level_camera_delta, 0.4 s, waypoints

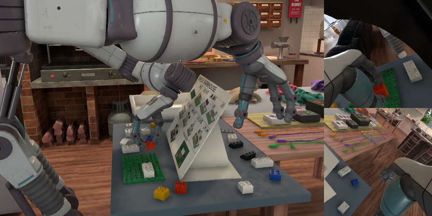R 245 212 683, 1 100 0, 91 -1 41, 119, tips 21 -14 152, 30 130 154, 6 130 155. L -54 371 944, 0 100 1, 90 -1 43, 25, tips 21 -34 153, 34 -79 155, 9 -80 154. Base. Camera 1224, 0 26 97, 100 2 0

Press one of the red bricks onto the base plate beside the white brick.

R500501500500499501500t500500500i500500500 L494514444500529499486t503471490i498516495m499514494 B500500500
